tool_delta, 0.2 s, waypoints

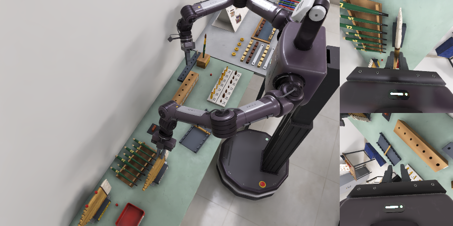R 74 1172 1099, 10 79 -60, -16 61 78, 22. L -80 1288 587, -21 90 -38, 88 0 -48, 12. Base. Camera 2220, -2 84 55, 100 3 0

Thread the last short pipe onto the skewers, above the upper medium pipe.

R500500500 L502501503500500500510 B500500500
